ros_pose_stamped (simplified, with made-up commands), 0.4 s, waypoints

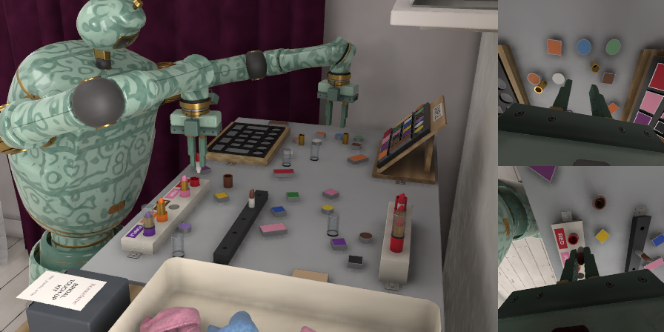R 428 36 96, 1 0 -100, 92 39 1, 12. L 546 546 74, 0 0 -100, 100 7 0, 34. Base. Camera 1199 -888 590, -52 76 -39, 83 56 0
right_pose: {position: {x: 0.4277, y: 0.0358, z: 0.0959}, orientation: {x: 0.550, y: 0.835, z: 0.003, w: 0.007}}
right_gripper: {position: 0.0120}
left_pose: {position: {x: 0.5459, y: 0.5463, z: 0.0742}, orientation: {x: -0.683, y: -0.730, z: 0.001, w: 0.001}}
left_gripper: {position: 0.0337}
base: {forward: 0.0000, left: 0.0000, turn_left: 0.000}

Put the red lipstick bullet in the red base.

right_pose: {position: {x: 0.4106, y: 0.0418, z: 0.0840}, orientation: {x: 0.562, y: 0.827, z: 0.000, w: 0.002}}
right_gripper: {position: 0.0092}
left_pose: {position: {x: 0.5610, y: 0.5845, z: 0.0582}, orientation: {x: -0.683, y: -0.730, z: -0.009, w: 0.002}}
base: {forward: -0.0002, left: 0.0000, turn_left: 0.001}
